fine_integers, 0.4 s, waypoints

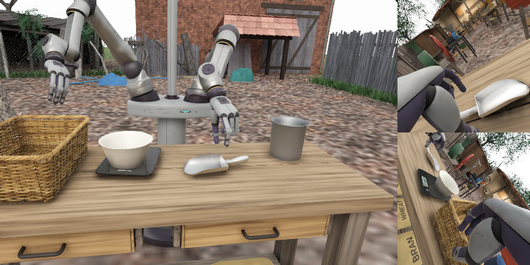R 561 -391 917, 35 -12 -93, 77 60 21, 32, tips 17 27 137, 25 76 138, 5 76 138, -14 77 133. L 745 194 833, 18 8 -98, -92 -34 -20, 44, tips 16 -3 137, 26 -91 131, 5 -36 99, -11 -31 88. Camera 1569 58 1139, -95 6 -32, 5 100 4
56111,-39102,91682,12569,24621,713,3235,1684,2693,13718,2468,7576,13789,550,7580,13768,-1409,7670,13331,74467,19420,83342,-24299,16993,-1582,4421,1650,-286,13689,2629,-9064,13085,550,-3650,9871,-1090,-3075,8801

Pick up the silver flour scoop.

56112,-39123,91670,12573,24623,709,3259,1699,2701,13719,2475,7557,13785,550,7658,13814,-1436,7664,13335,75529,23525,82790,-24628,17848,-1081,1680,1717,-2205,11559,2489,-7214,11389,550,-3687,9909,-1095,-3038,8871
